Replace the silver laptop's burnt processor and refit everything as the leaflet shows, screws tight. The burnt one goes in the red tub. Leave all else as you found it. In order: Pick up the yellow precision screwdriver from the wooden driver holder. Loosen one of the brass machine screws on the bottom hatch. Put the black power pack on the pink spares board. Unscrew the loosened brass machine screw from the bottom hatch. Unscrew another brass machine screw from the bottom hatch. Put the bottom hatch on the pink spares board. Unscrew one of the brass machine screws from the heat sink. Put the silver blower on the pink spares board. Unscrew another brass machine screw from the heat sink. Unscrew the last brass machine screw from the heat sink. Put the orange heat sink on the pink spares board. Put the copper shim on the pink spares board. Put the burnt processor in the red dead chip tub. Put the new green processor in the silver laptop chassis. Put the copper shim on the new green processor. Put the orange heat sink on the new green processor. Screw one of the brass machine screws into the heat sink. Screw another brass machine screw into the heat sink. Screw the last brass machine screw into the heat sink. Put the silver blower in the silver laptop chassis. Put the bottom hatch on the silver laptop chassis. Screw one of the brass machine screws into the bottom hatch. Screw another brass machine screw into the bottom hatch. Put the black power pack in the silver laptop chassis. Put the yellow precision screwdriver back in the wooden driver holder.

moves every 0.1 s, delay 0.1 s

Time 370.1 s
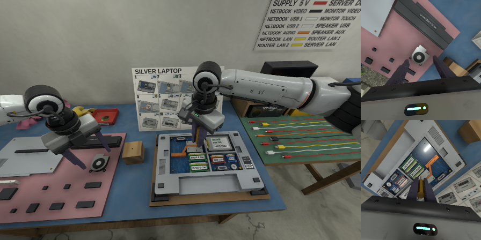C545 R518606327500600500445500583017e589541301 L422615316500600500566500575082e372536261 E500545

R500505501500557500500e500501500
R501505501500536500500
hold
R501505500500503500500
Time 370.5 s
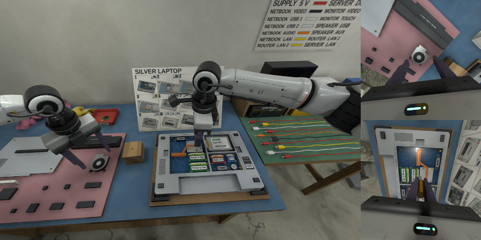C545 R518606328500600500506500600017e589541301 L422615316500600500566500575082e372536261 E500545

hold
hold
R500500500
R500495500500497500500
R499494500500476500500
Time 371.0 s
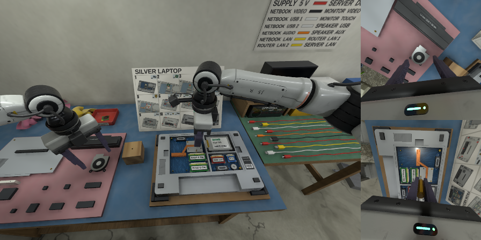C545 R518606327500600500506500600017e589541301 L422615316500600500566500575082e372536261 E500545

R500497500500453500500
R500499500500443500500
R500500500500442500500
R500500499500441500500
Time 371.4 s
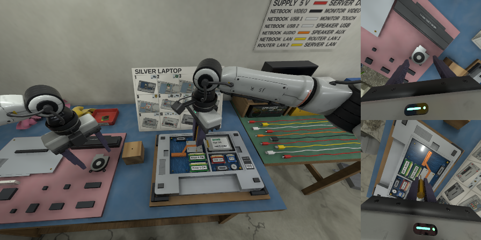C545 R518604327500600500450500587017e589540301 L422615316500600500566500575082e372536261 E500545

R501500499500441500500
R501500500500441500500
R501500500500441500500
R501500500500441500500
